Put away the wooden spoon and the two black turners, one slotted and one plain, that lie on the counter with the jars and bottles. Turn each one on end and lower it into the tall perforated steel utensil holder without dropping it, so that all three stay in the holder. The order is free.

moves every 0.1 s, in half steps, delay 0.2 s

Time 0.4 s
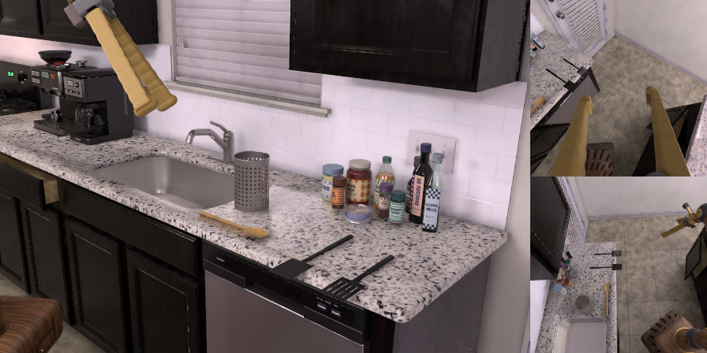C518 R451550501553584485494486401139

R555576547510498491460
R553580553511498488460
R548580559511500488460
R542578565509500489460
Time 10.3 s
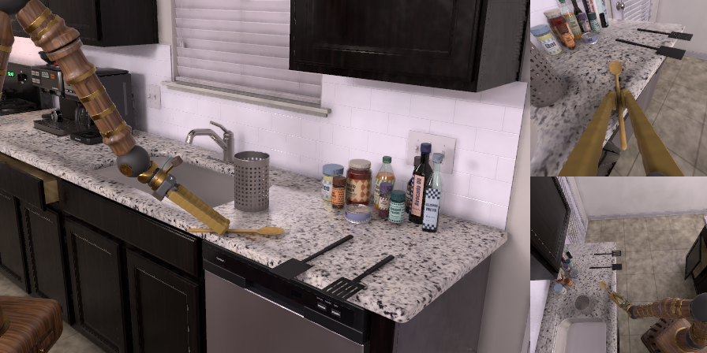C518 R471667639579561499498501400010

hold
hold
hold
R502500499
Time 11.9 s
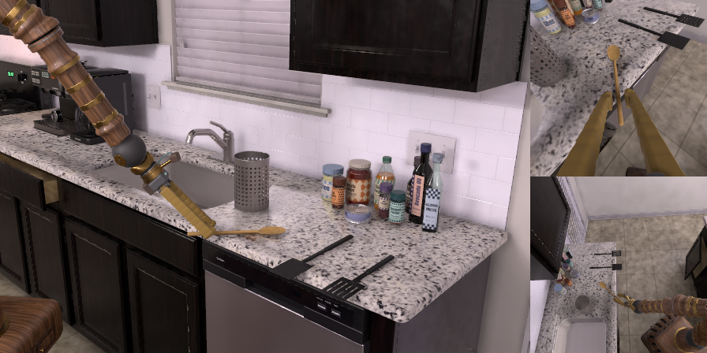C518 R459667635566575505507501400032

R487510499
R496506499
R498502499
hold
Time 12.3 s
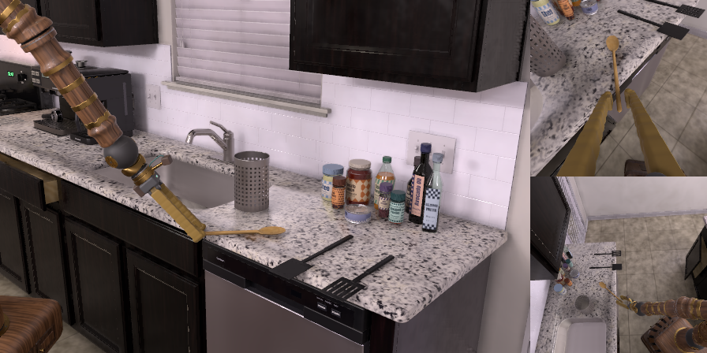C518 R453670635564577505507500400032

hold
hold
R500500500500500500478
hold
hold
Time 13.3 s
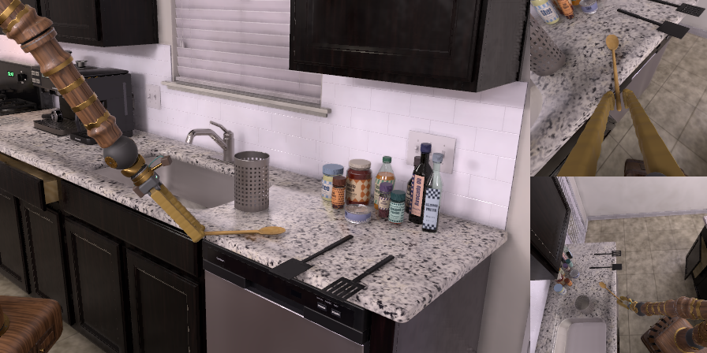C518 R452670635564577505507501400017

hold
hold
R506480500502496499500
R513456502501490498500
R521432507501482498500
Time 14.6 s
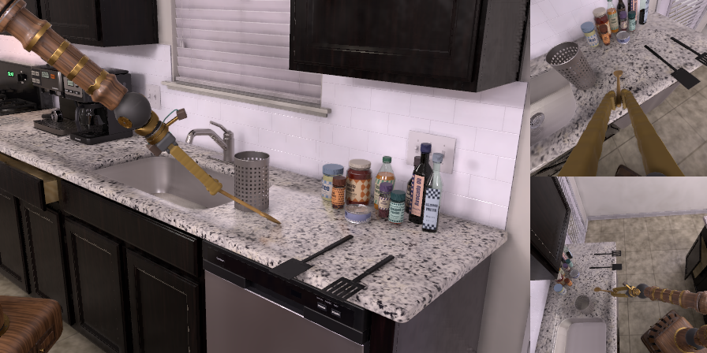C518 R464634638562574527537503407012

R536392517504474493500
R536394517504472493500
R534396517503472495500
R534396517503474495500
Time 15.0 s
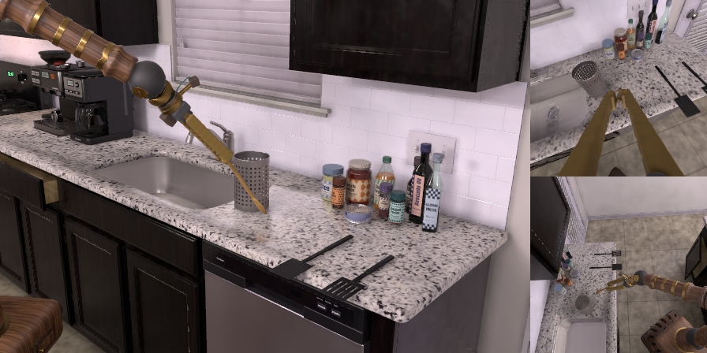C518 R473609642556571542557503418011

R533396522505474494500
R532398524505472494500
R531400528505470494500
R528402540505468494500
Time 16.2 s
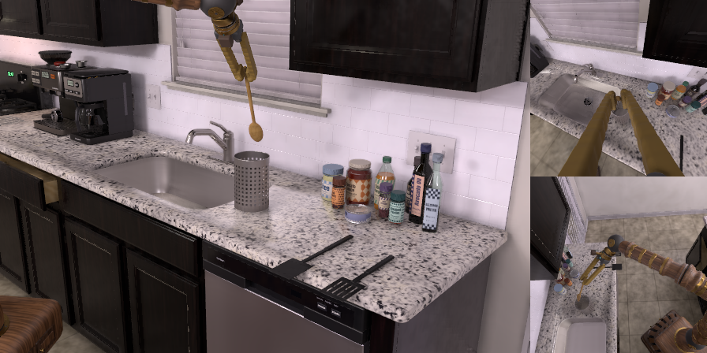C518 R487557672521566572596499473011

R501500512504496499500
hold
hold
hold
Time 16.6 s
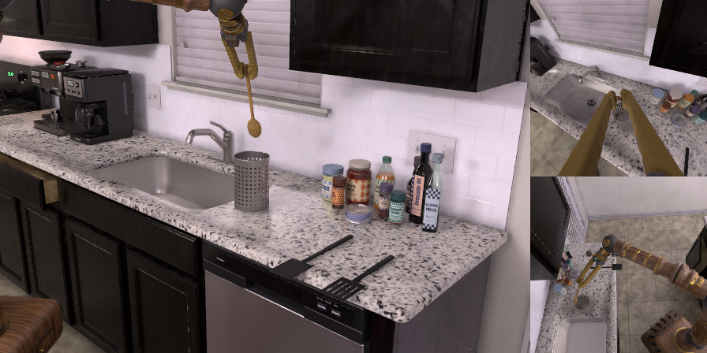C518 R487557679515564575598500480011

R497506484500500500494
R497516468498500501494
R497538459496500501494
R496560464496498499500
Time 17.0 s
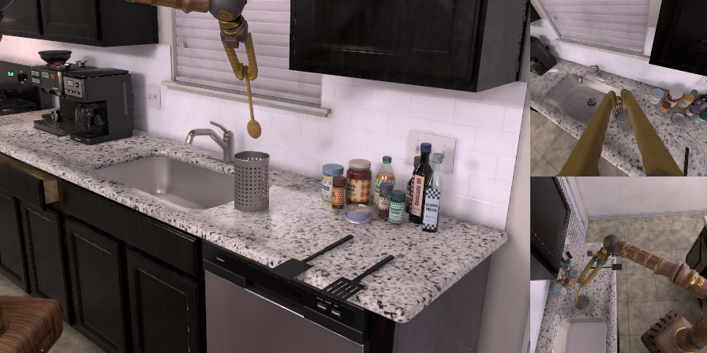C518 R487558677515564575598500480011

R498576480
R500586494496500501500
R502592506496500501500
R502590514
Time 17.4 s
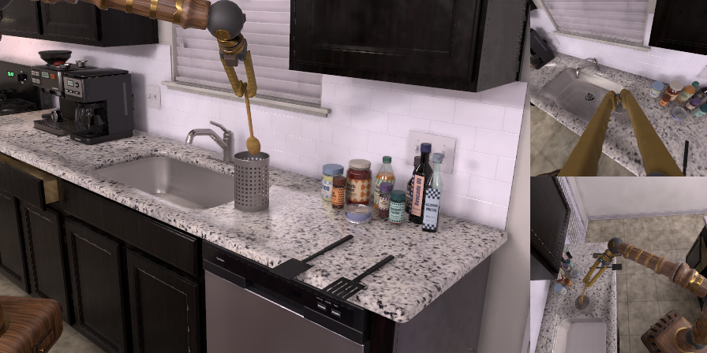C518 R487572671515565574598499481011

R503588518
R504586520498500501500
R504582522
R504574522
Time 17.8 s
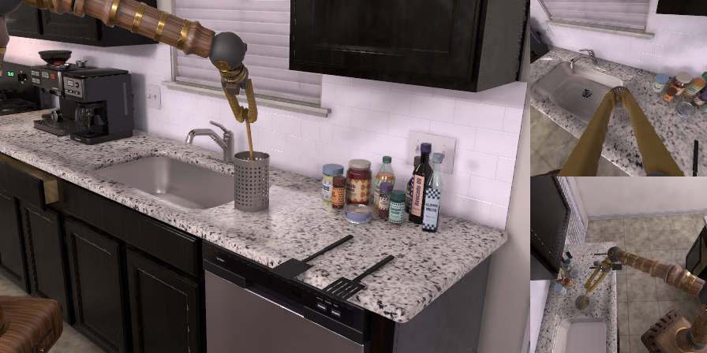C518 R487591674515566574598499481010

R503558516
R501544512
R501532510
R500526508
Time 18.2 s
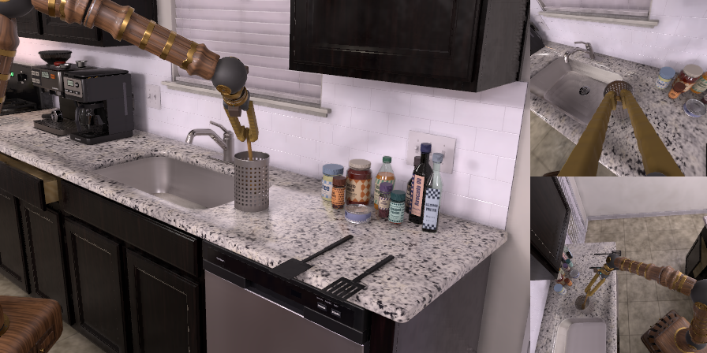C518 R488605678514566573598499481010

R502520506
R502516506
R499514504
R499514504
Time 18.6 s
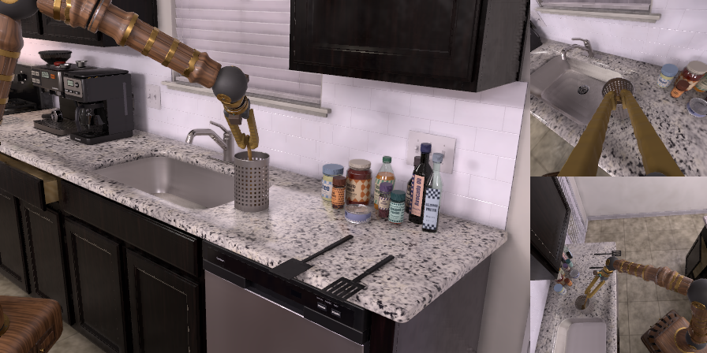C518 R489612680515567573598499481010

R501510504
R501506502
hold
hold
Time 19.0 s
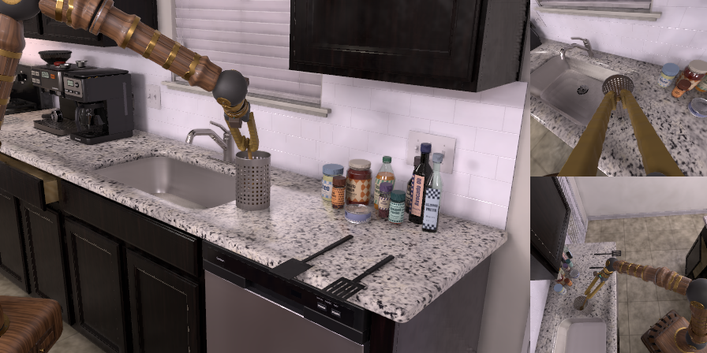C518 R489614681515566573598499481010

R500500500500500500500
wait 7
R500500500500500500526
hold
hold
hold
hold
hold
hold
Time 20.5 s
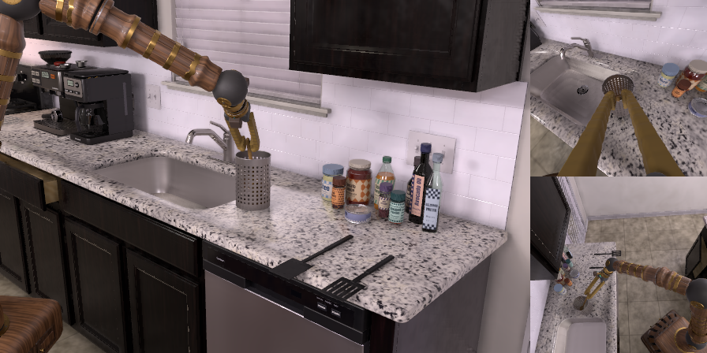C518 R489614681515566573598499481015

hold
R499496498
R497488490498500501500
R495478483
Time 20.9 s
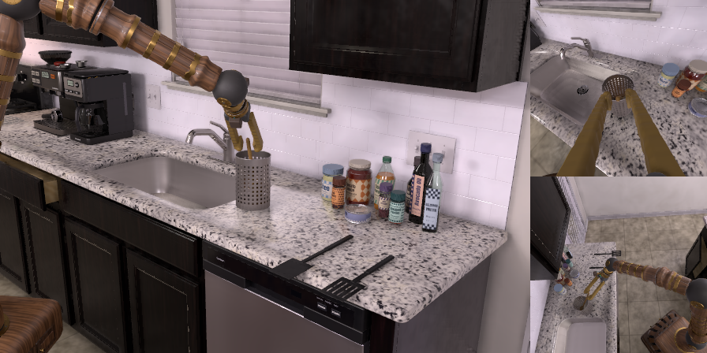C518 R489614681515566573598499481036

R494462473
R492450467
R492446465
R494450466
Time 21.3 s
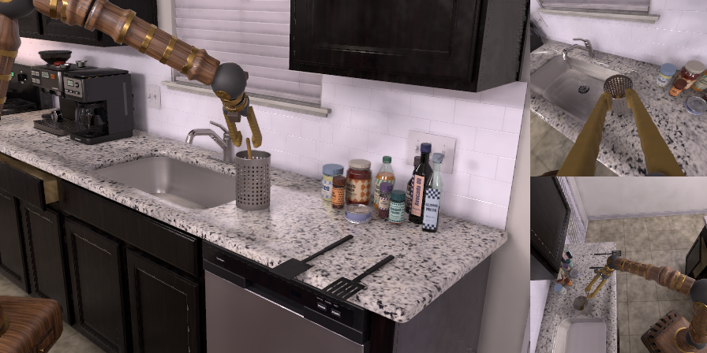C518 R488608676514567573598499481036

R495462474
R495474483
R499486490
hold
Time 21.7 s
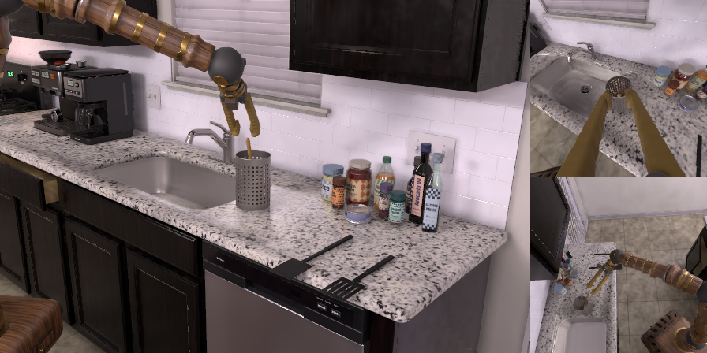C518 R486599670514567573598499481036

hold
R499500498500500500540
R502508485500502500540
R507516467502504499540
R511528445502508499540
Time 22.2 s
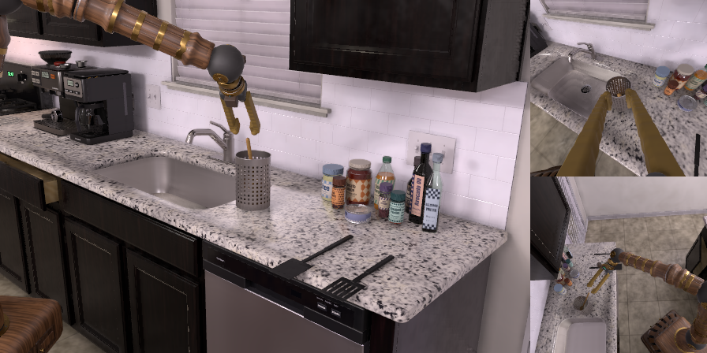C518 R486597669514567573598499481036

R515538429502510499540
R516544418501512498540
R518548411501514498539
R518548410500514500500
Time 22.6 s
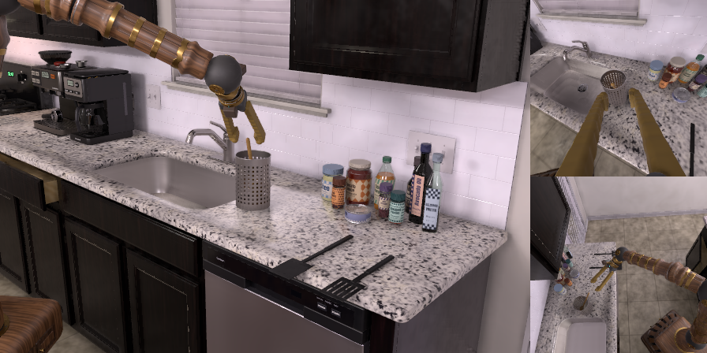C518 R488602660518566573597499477054

R518548410500514500500
R518548410499514498500
R518548410499514498500
R516548410500514500500
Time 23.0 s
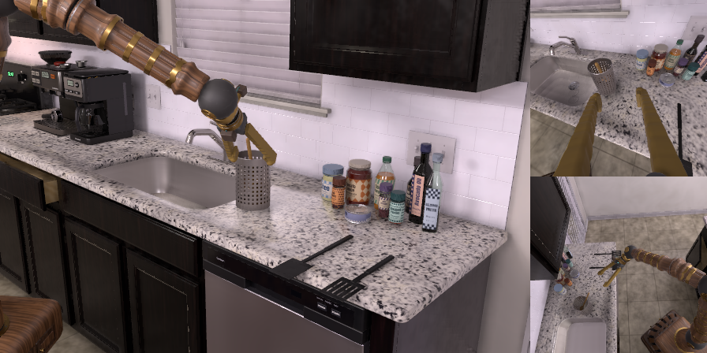C518 R492612641525564573595499468090

R516550410500514500500
R518548410500514500500
R516550410500514500500
R516550410499514498500
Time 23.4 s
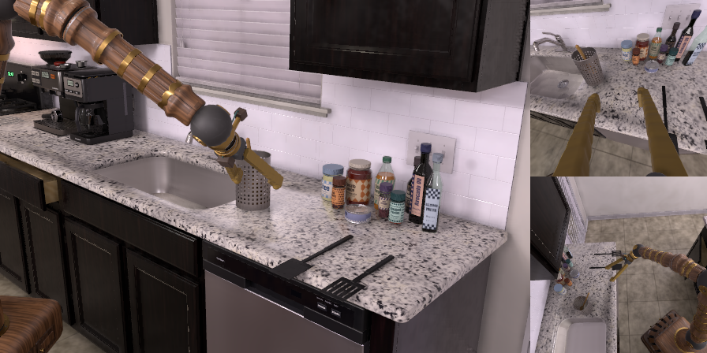C518 R496624619534562570590499457098

R516550412499516498500
R518550411502516499500
R518552411502516499500
R519554413499516498500
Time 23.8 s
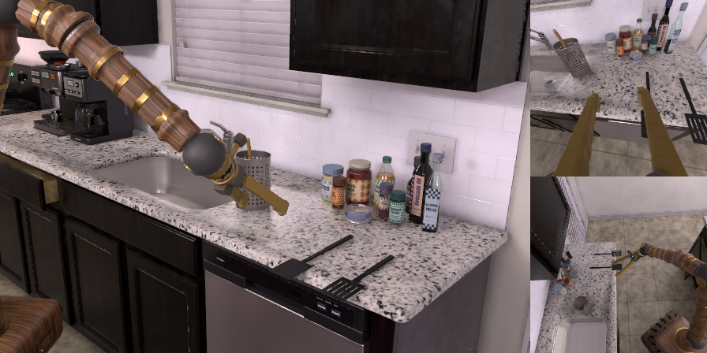C518 R500635599542561567585499448098

R520556417499516498500
R521558427502516499500
R521558442502516499500
R519546465500514500500
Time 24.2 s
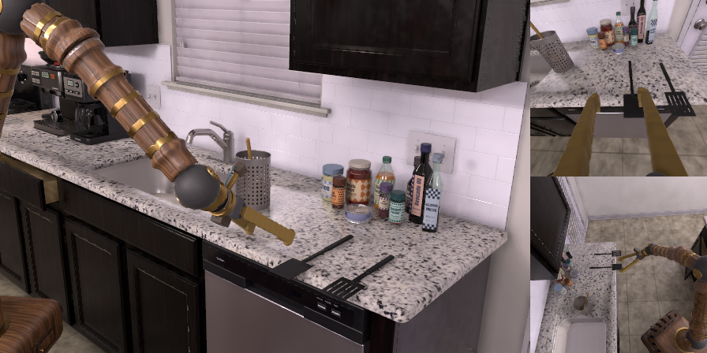C518 R504647580550559564579499439098

R514532483500510500500
R509518495
R504508499
hold
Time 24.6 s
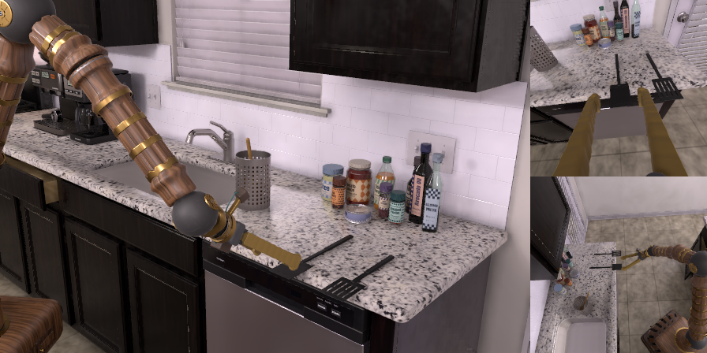C518 R508657571556558560573500432098

R500500500
hold
hold
R504512507
R511526516
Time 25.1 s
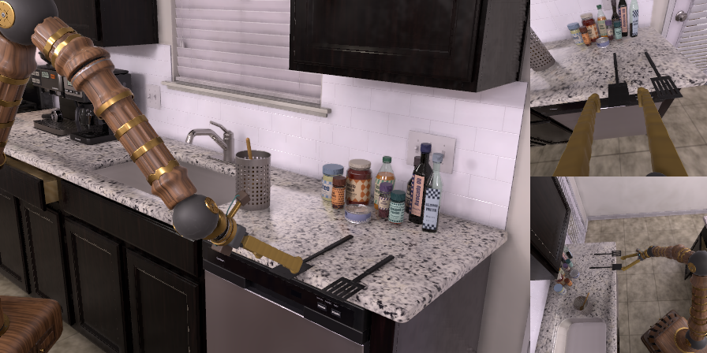C518 R509658571556558559573500431098

R517538522
R519542524
R517540522
R514532519
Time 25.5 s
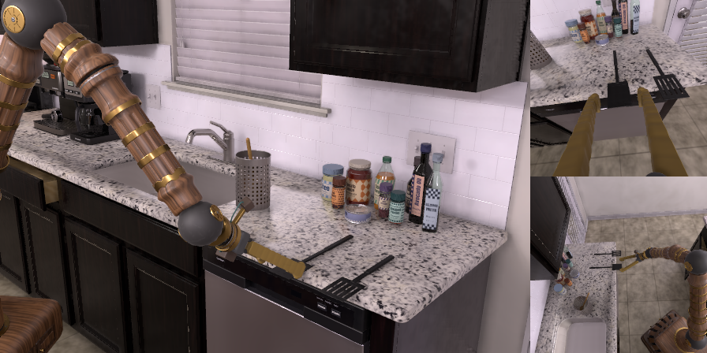C518 R511665575556558559573500431098

R512524513
R509518510
R506510507
hold
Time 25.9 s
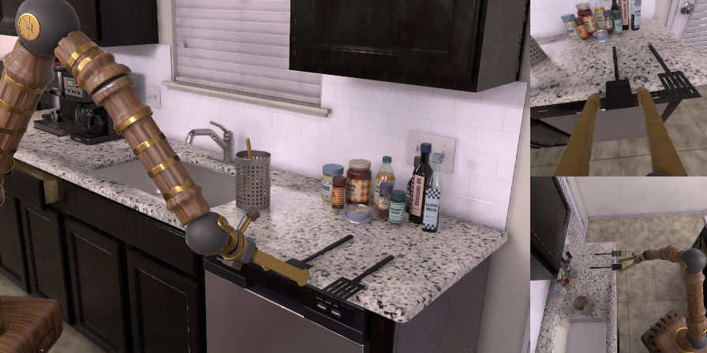C518 R515671578556558559573500431098

R500500500
R500500500500500500460
R500500500500500500460
R500498500500500500460
hold
R500500500500500500460
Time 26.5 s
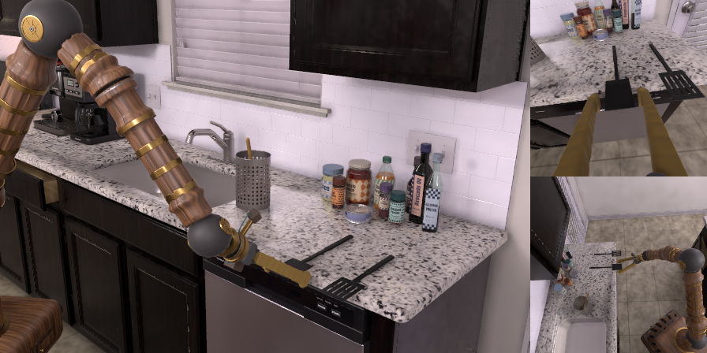C518 R515672579556558559573500431098

hold
hold
hold
hold
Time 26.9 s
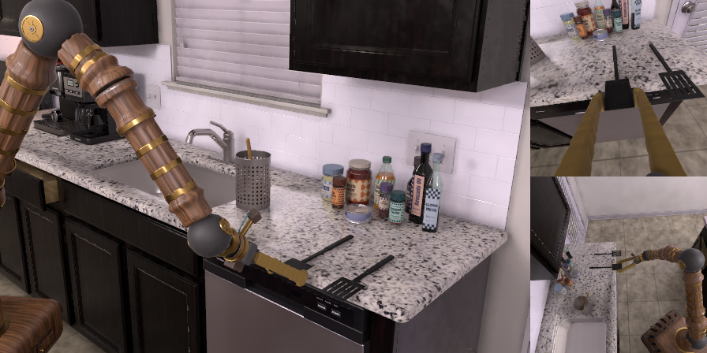C518 R515672579556558559573500431076

hold
hold
hold
R498482501495496497500
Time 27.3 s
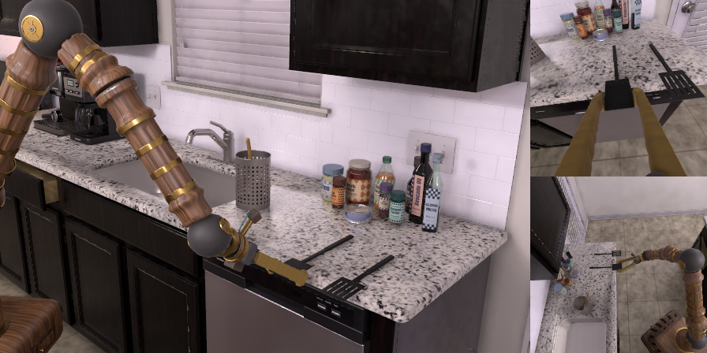C518 R515672579556558559573500431074

R497464505490492493500
R497444511482486489500
R496430516480482487500
R494418523477480486500
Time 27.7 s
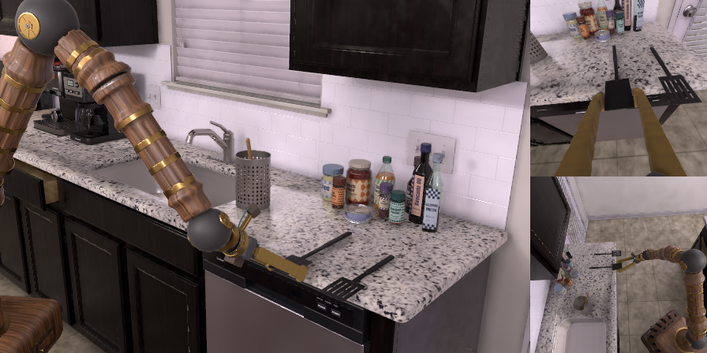C518 R515669579556559559575496434074

R494414531477478484500
R494414535476478482500
R492414538476478482500
R490414545476476482500
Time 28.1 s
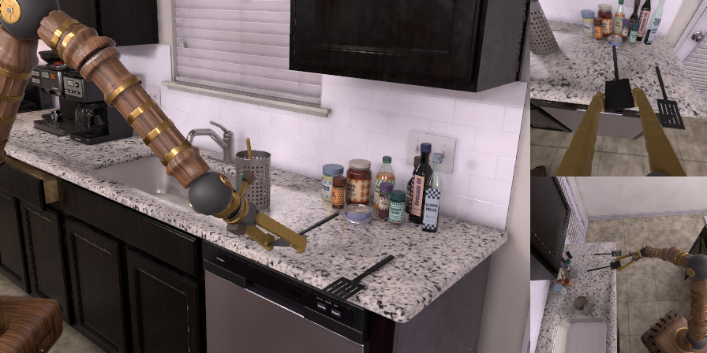C518 R514652584554563556582477448074

R490416545477476484500
R491416546479478483500
R491416546478478481500
R489416549476478482500
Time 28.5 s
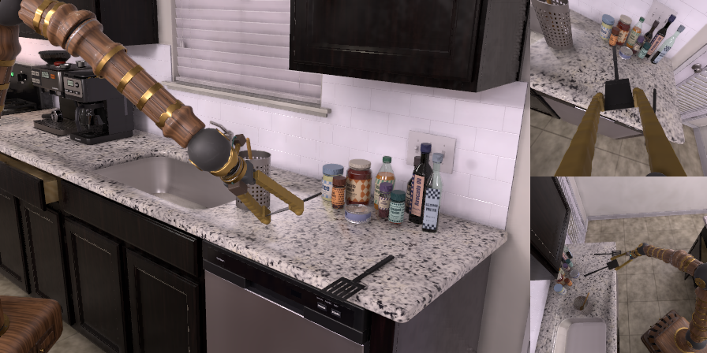C518 R512634593553566553585458469074

R489416549476478482500
R490418551477478484500
R488420551477476484500
R490418553478476481500
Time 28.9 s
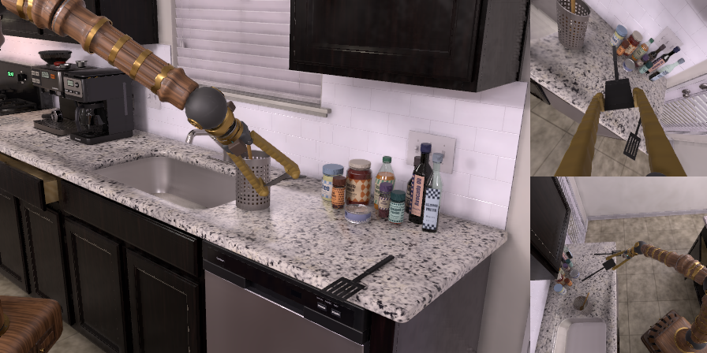C518 R510615604553569549582443492074

R490420553478478481500
R491420555476478482500
R491422555476478482500
R489422557476478482500
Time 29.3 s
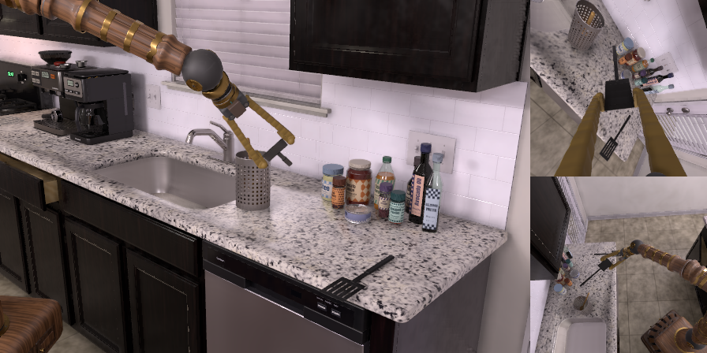C518 R508600614554571546574434514074

R489428557476478482500
R489430557477478484500
R488434558477478484500
R486438560477478484500
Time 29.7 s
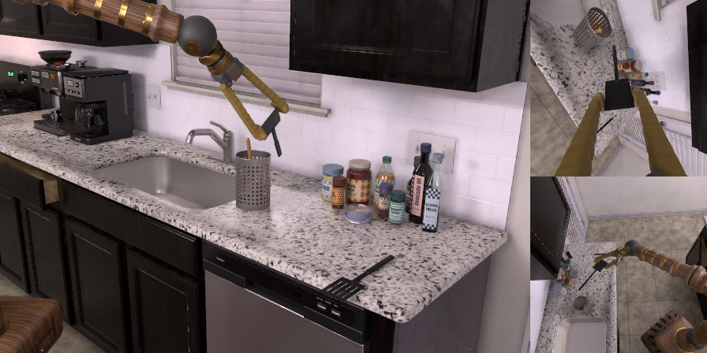C518 R505583626556572541561431538074

R486440560477478484500
R484444561477478484500
R484450561475476484500
R484456561475476484500
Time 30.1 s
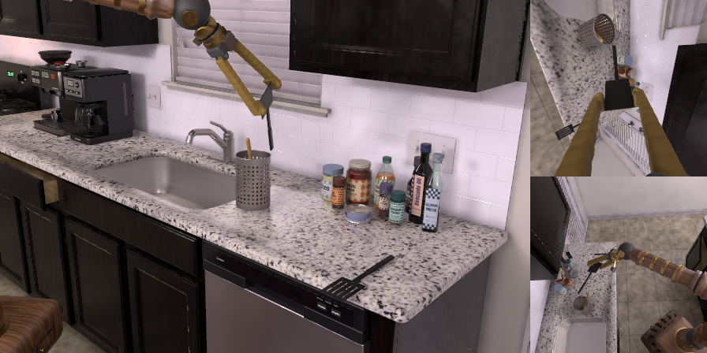C518 R502568640559572535543435563074

R484460561475478486500
R484462561475478486500
R482466559473478487500
R482470559473478487500
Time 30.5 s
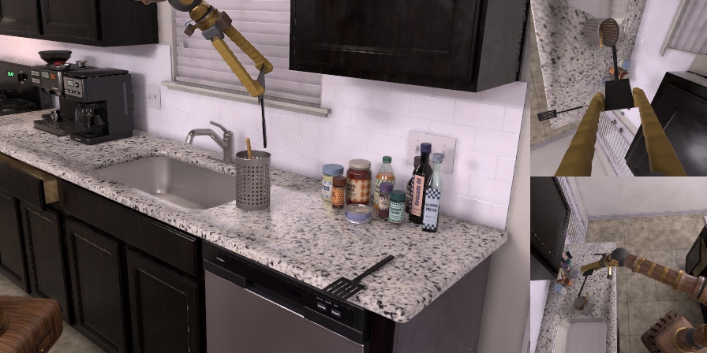C518 R499559652561572531526444579074

R482472561473478487500
R482478561473478487500
R482480559473478487500
R485484554476480488500
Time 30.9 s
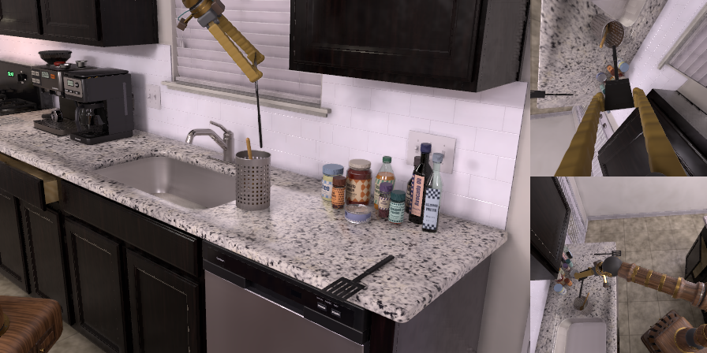C518 R495551667564572526505463593074

R485488550478482490500
R488494539483486492500
R493496527488490495500
R498498513
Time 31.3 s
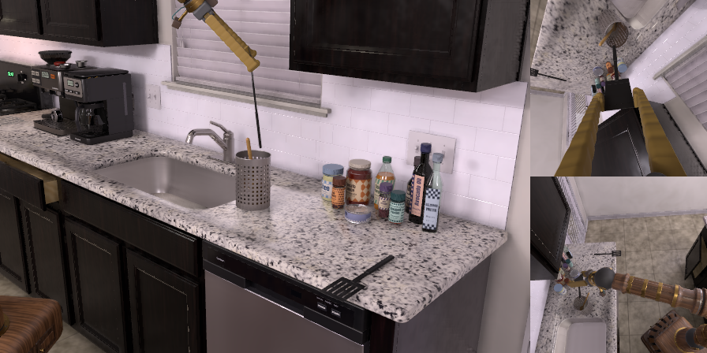C518 R491548679568571521489482598074

R498498507498498499500
hold
R500500500
hold
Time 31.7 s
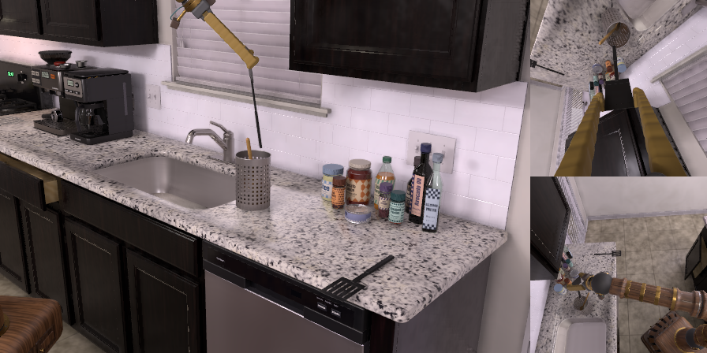C518 R490547683568570520484488598074

hold
R499520498
R501542498
R504566499502502499500
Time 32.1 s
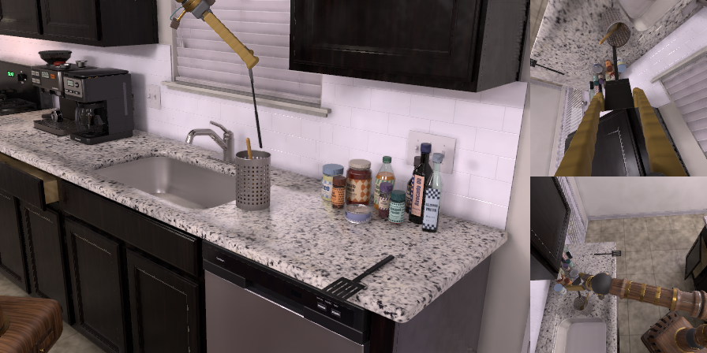C518 R490547683568570520484488598074

R505582503
R506594505
R506598507
R509596508
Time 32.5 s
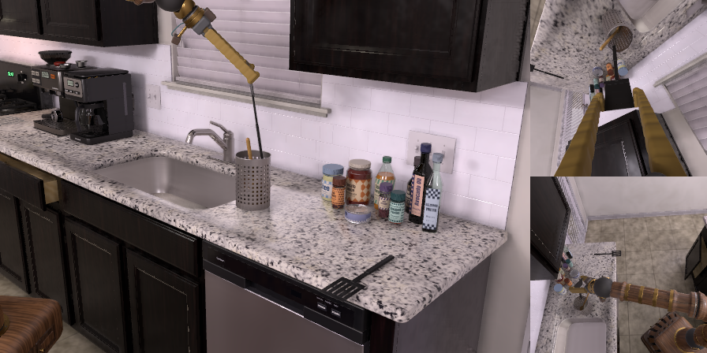C518 R491561683569570520485487598074

R508590506
R506576505
R504562505
R504544505
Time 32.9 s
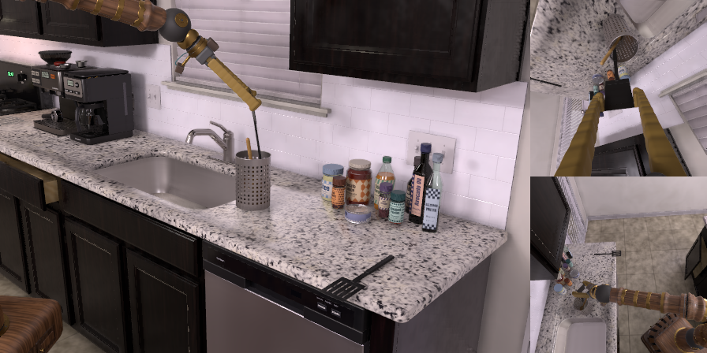C518 R493581684569570520484488598074

R503532503
R502524501
R500522500
R501518502
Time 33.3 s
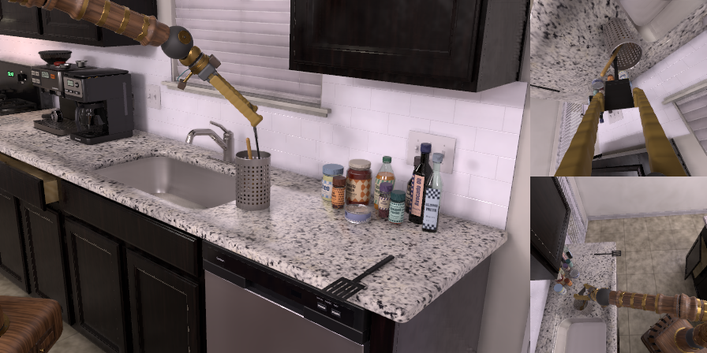C518 R494592685569570520484488598074

R502512501
R502508499
hold
hold
